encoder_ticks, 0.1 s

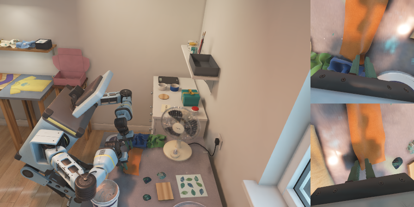R joints 124 47 -94 131 -112 80 -5, 464 -151 30, 32 10 -94, 95 0 32, 16. L joints 127 27 -96 120 -111 80 5, 474 47 29, 32 -10 -94, -95 1 -32, 16. Torso joints 265. Base. Camera 631 -1145 1129, 0 86 -52, 100 3 6
3463,2581,982,3536,778,2953,1991,16,3490,2353,957,3418,786,2964,2100,16,265,0,0,2048

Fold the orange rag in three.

3470,2570,998,3488,867,2961,1946,16,3489,2352,978,3372,868,2964,2048,16,265,0,0,2048
